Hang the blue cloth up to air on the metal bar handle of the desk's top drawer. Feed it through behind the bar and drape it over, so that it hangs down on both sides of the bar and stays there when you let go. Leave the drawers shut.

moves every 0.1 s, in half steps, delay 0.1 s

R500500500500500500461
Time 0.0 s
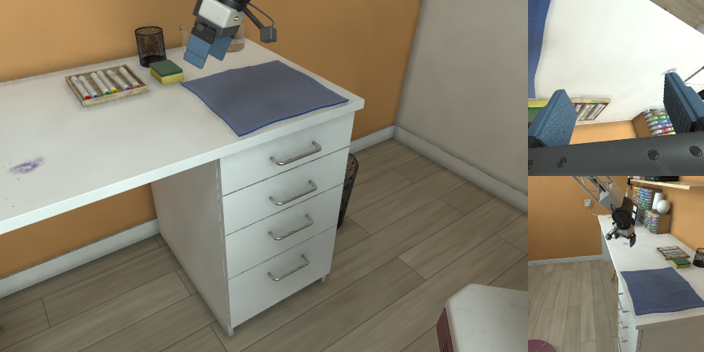C536 R471570445458590492473479406094e571421362

R502502501500494500500
R506506502501486503500
R509510504503478503500
R511512505502470505500
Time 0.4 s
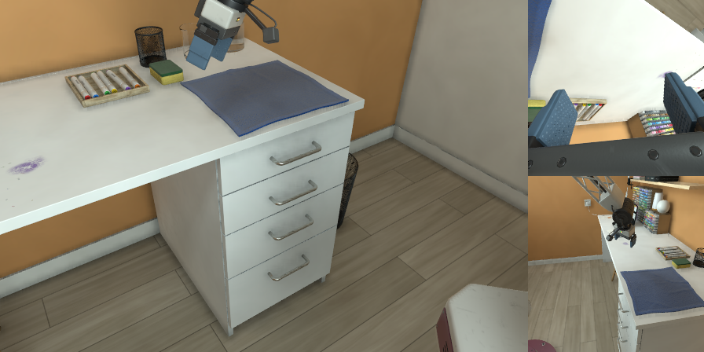C536 R472571445457590489483480404084e571422363

R513516506502462505500
R515518506504456506500
R518520508503450508500
R522522509503446508500
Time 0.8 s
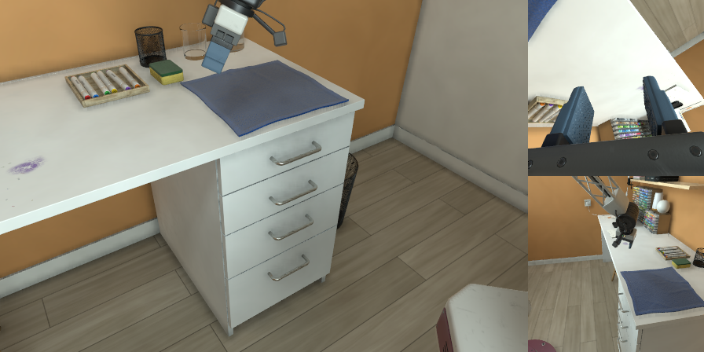C536 R476575447459588477516482403055e569425368

R522524509505442509500
R522526509505442509500
R524526510503442508500
R524524510503442508500
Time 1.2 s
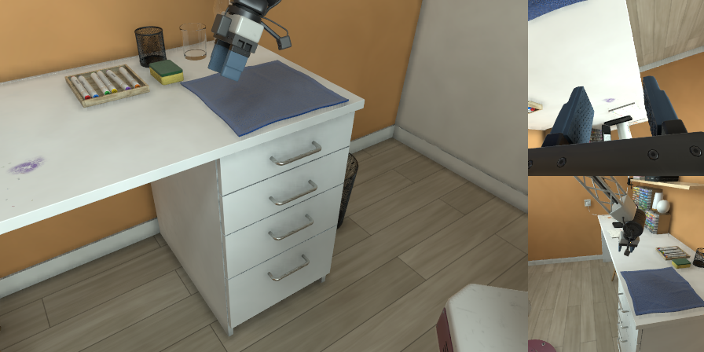C536 R481580449466587463557488418055e567430376

R524524510505442509500
R523522512505442509500
R522524509503446508500
R519522511503452508500
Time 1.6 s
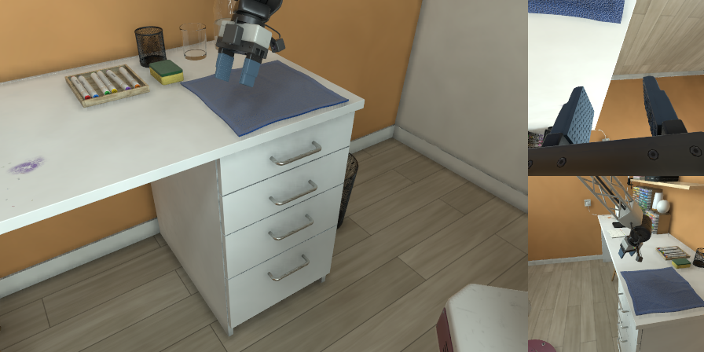C536 R486585451478586454586495449055e564435382

R518516510504458506500
R515516506503466503500
R511512505503474503500
R509508504501480503500
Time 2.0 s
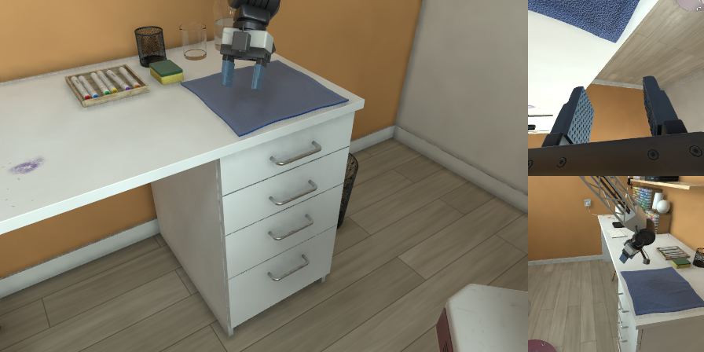C536 R489589453488587451597499474055e562437385

R506504502501488503500
hold
hold
R503512514
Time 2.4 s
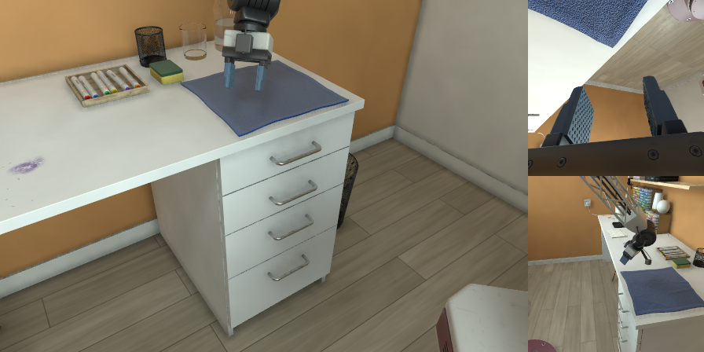C536 R490589453489587451598500479055e562438386

R505528528
R509542541
R507546549501500498500
R507546544
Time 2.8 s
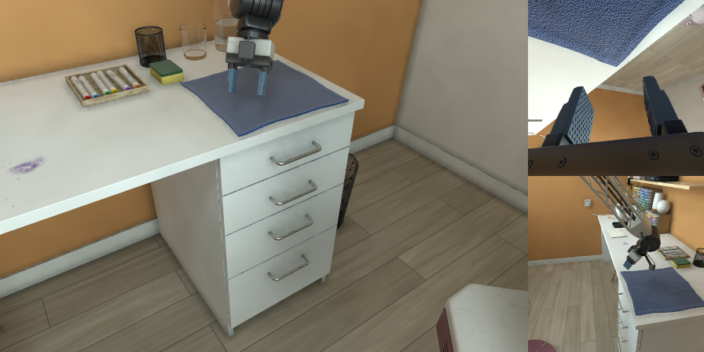C536 R491597461490587451598500479055e559444394

R507544535
R504540521
R502536510
R500532504500500500500
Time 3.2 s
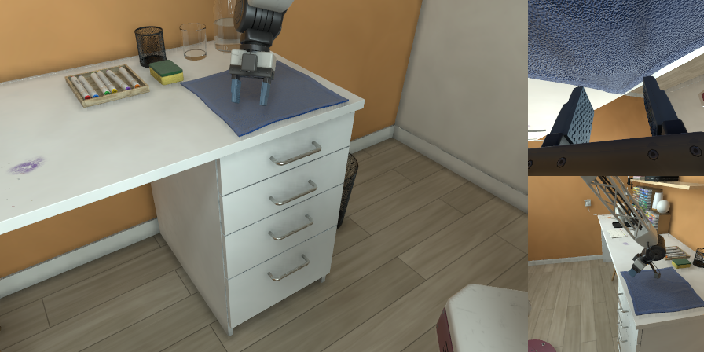C536 R492606466490587451598500479055e557450400

R499528502
R498516499
hold
R500500500
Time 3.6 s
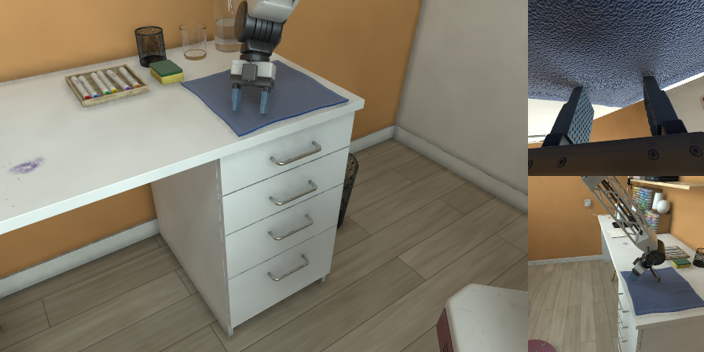C536 R492610467490587451598500479055e556452402

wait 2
R500502500
R500504500500500500490
R500504500500500500490
R500504500500500500490
hold
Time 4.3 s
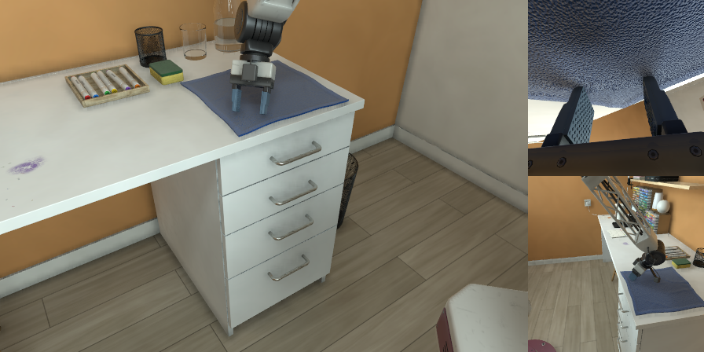C536 R492610467490587451598500479055e556452402

R501504498500500500490
R501504498500500500490
R501504498500500500490
R500504500498500499490
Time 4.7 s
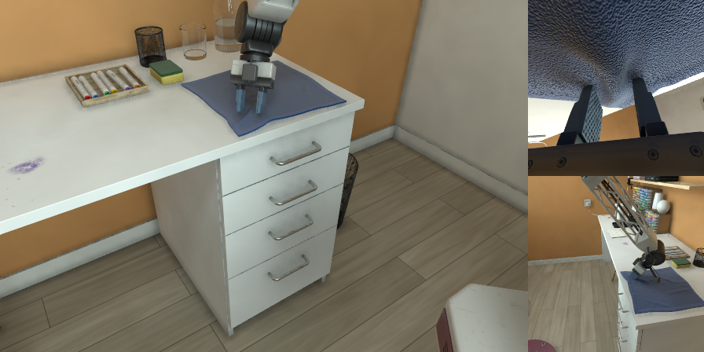C536 R492610467490587451598500479030e556452402

R500504500498500499490
R501506498500500500490
R501506498500500500490
R501504498500500500492
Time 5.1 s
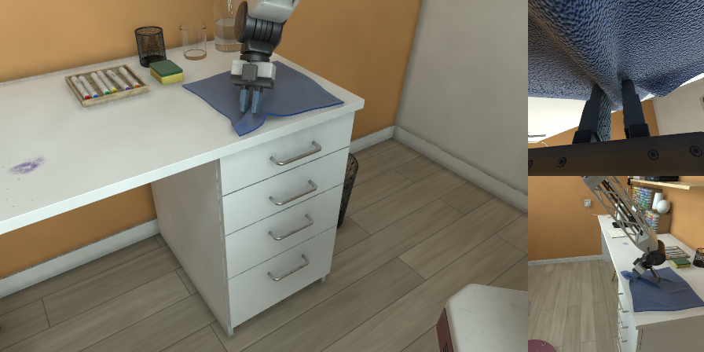C536 R492610467490587451598500479011e556452402

R501504498500500500495
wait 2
R499506497
hold
R501504498498500499490
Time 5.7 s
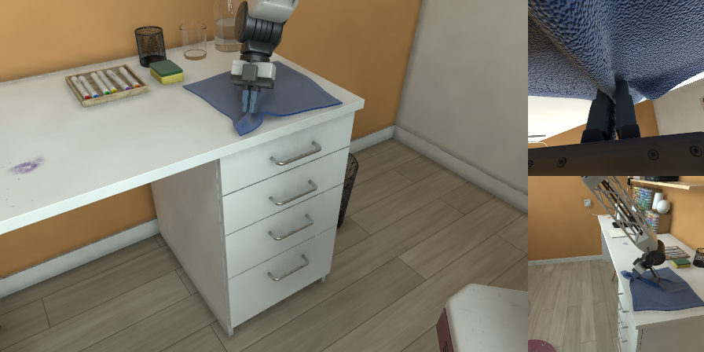C536 R492610467490587451598500479005e556452402

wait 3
R501506498
hold
hold
R511488500503498499500
R524476500507494499500
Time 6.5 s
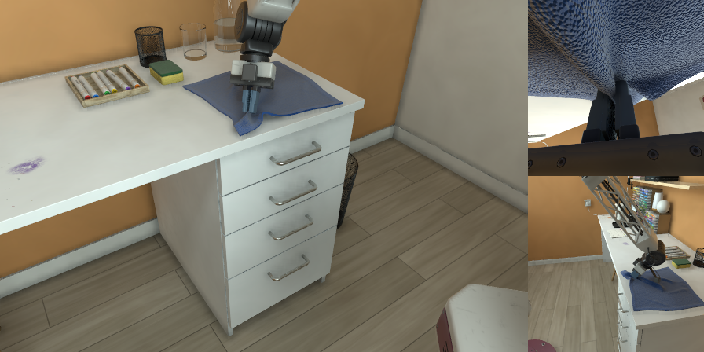C536 R492610467490587451598500479005e557452402

R533472499511486500500
R538476497513480499500
R543484497516474498500
R543492497520470500500
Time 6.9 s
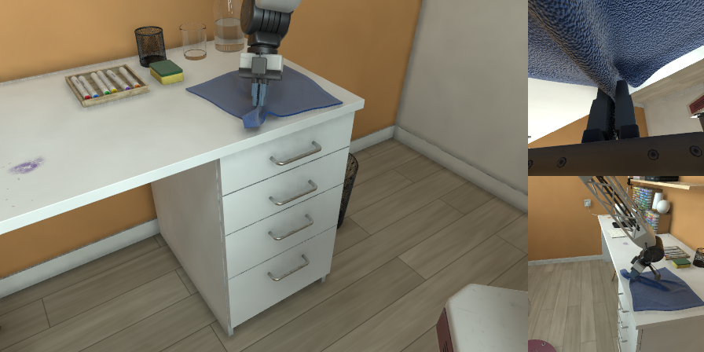C536 R500604466495591458600501491005e561445396

R542498494520470500500
R540498493520468500500
R537498494519468502500
R537498494520468504500
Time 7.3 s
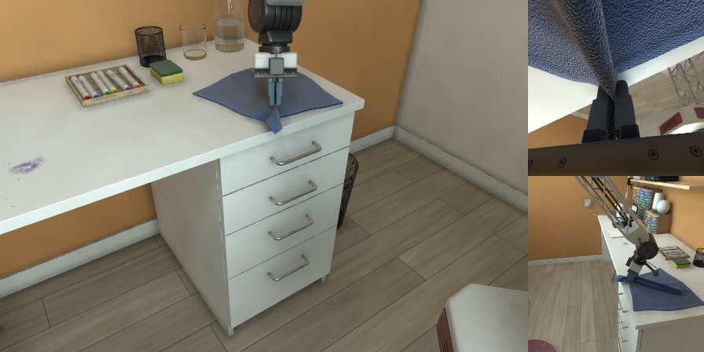C536 R509604465503596471599501514005e565440390

R537496494520468504500
R535498493520468504500
R531498494521472507500
R527498492525474508500
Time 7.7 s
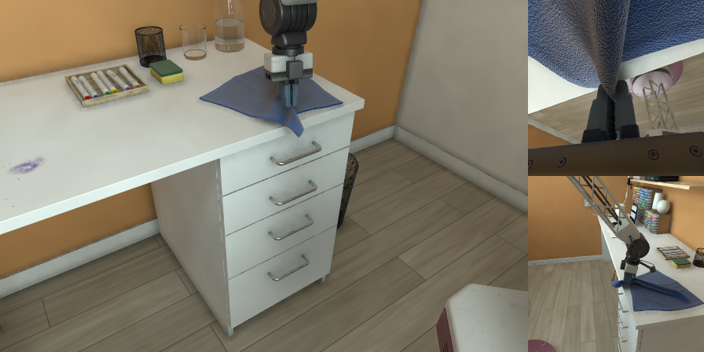C536 R517603464504599487593501537005e571436382

R522500490527476509500
R517498490528480512500
R515498491530484515500
R511500490531488518500
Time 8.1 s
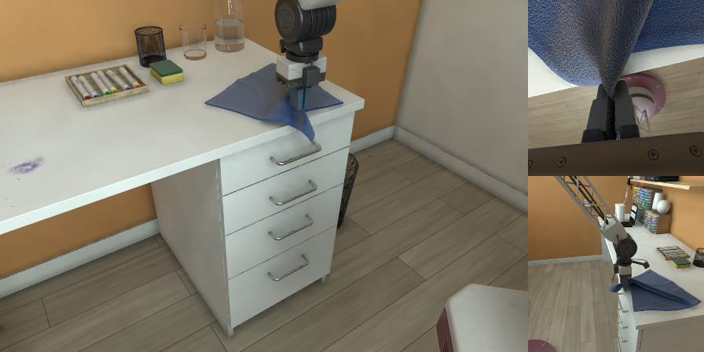C536 R521603462496600507586500551005e577432374

R508498491531492518500
R507500488531496518500
R507500488531498520500
R507500488531498520500
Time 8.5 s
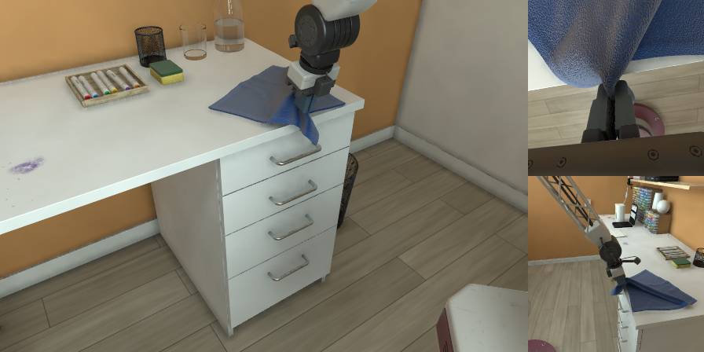C536 R523603460482594530583499555005e582430366

R507500490531498520500
R506500492530500517500
R506500492528502516500
R503500493530500517500
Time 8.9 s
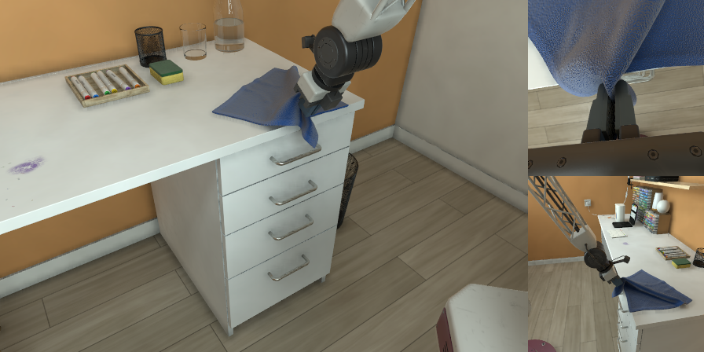C536 R524603458470582549584498555005e584431362

R504500491531500520500e509520484
R506502492531500520500
R504500495533500521500
R502502494533500521500
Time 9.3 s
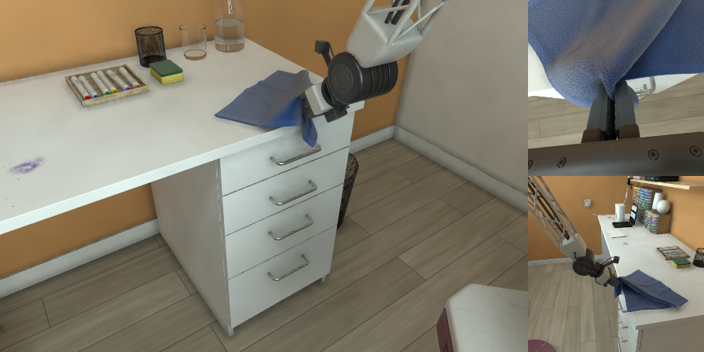C536 R525603456460563566584498554005e586435360

R502502494531498520500
R503502497530498522500
R503502499530498522500
R502502496530496522500
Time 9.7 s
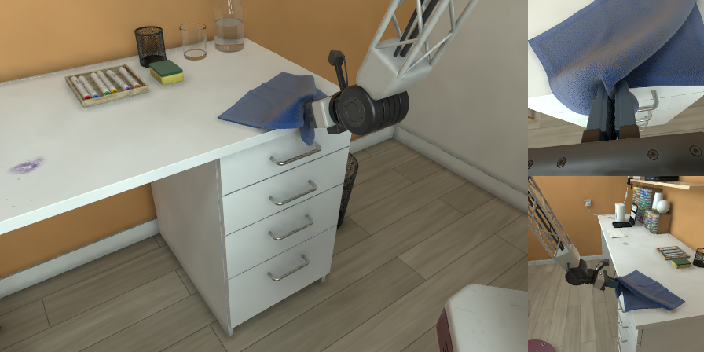C536 R526603456451540578584499554005e584442363

R502502496532496522500
R501502498533496521500
R502504496531498520500
R502502496532498522500
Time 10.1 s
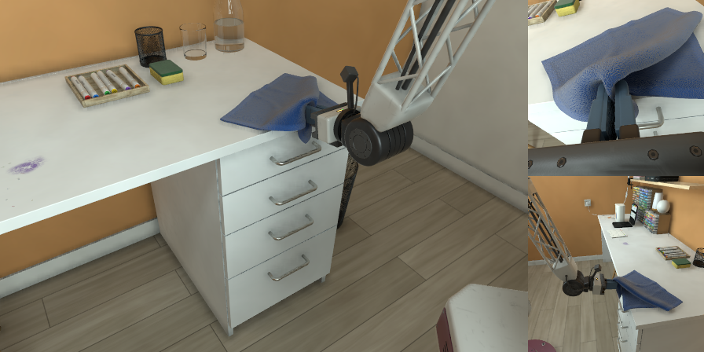C536 R526604455445513582583499556005e581452368

R502504496531498520500
R503504499529500519500
R502512501525500517500
R500520500520500513500
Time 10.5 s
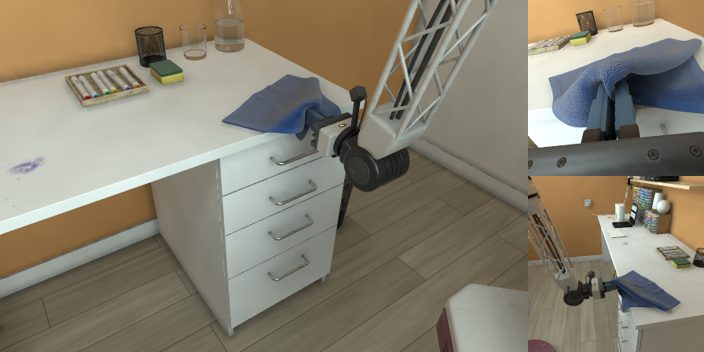C536 R527605455445487582583500556005e578464375

R497528501516500509500
R496538505510500507500
R495544507
R493544510
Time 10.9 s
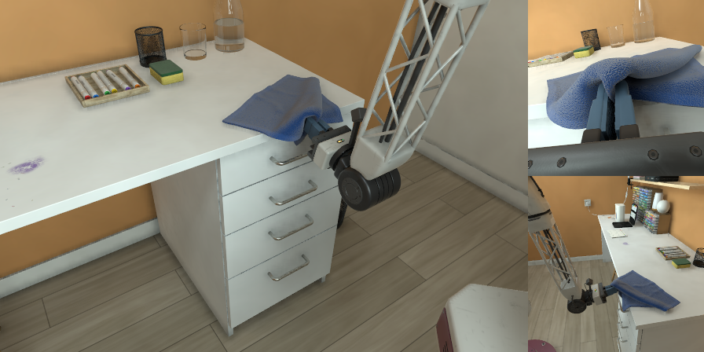C536 R526612455446475580583500556005e573474381

R493544512493498495500
R492542514487498490500
R492536514481500488500
R493534510478500486500
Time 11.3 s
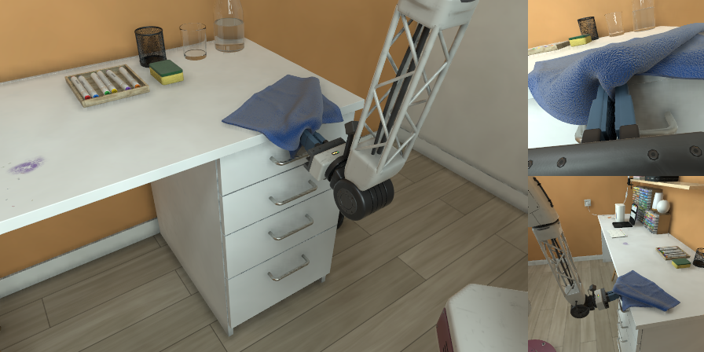C536 R524621458445482581583499556005e571478386

R494530508476500485500
R495524507478500484500
R496518505481500488500
R497512503486500492500
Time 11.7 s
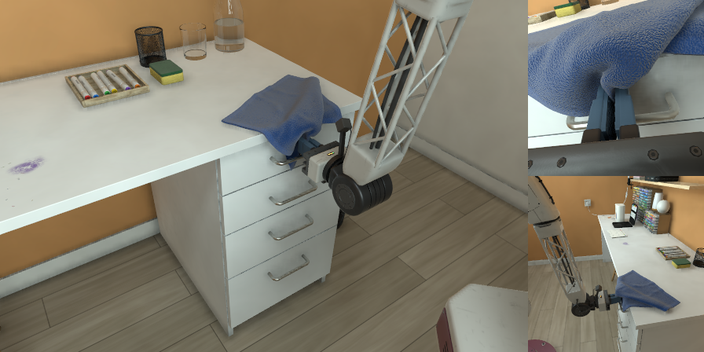C536 R523627460444501583583500556005e571474386

hold
R500502500
hold
hold
R500500500500500500536
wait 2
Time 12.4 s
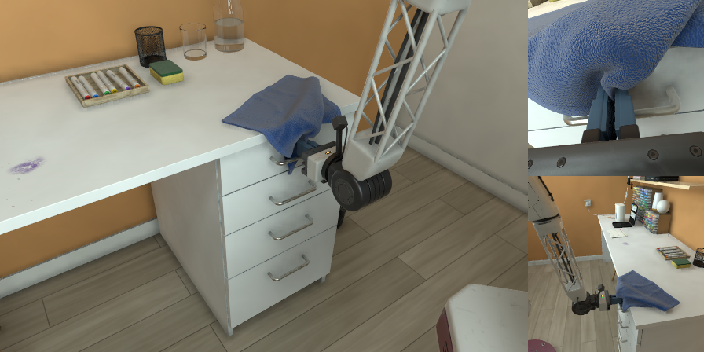C536 R523628460445507583583500555005e571473386

hold
hold
hold
hold
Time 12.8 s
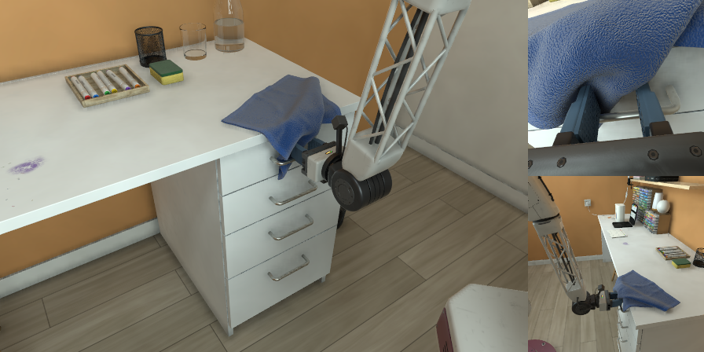C536 R523628460445507583583500556041e571473386

hold
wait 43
R507498490
R517498475499498497540
R519512467500498500540
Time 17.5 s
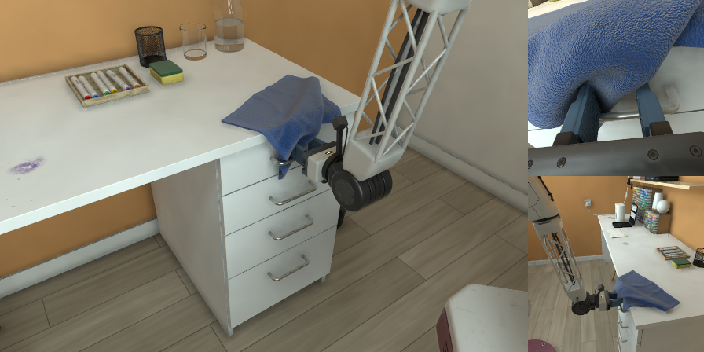C536 R524628458444507583583500556041e572472385

R512532466502498501540
R505550474502500501540
R495558487504500502540
R491554492504500502538
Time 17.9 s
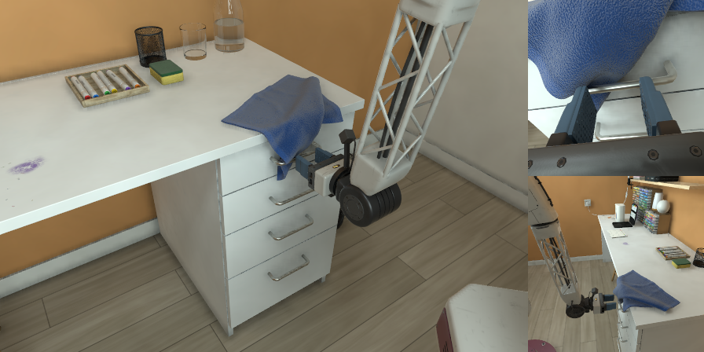C536 R526636452444506582583500556063e568481388

R492542494
R494524498
R499510497499500502500
hold
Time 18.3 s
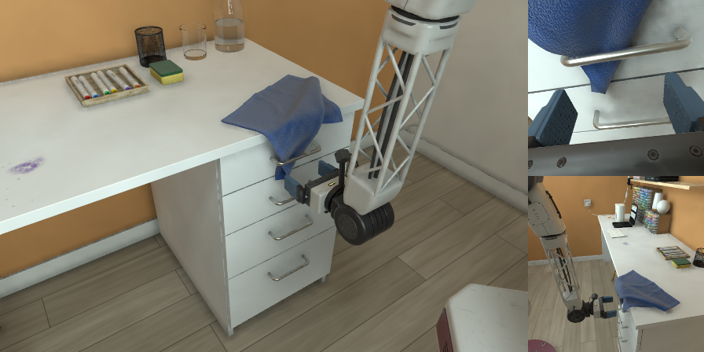C536 R525643451444504582583499557094e565487390

hold
hold
hold
R489500510
R479500519
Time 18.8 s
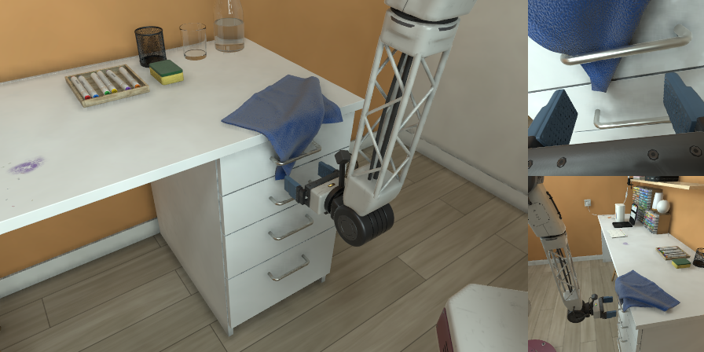C536 R524643452444504582582500557094e565487390

R474500524
R473500521
R473498523
R473498523
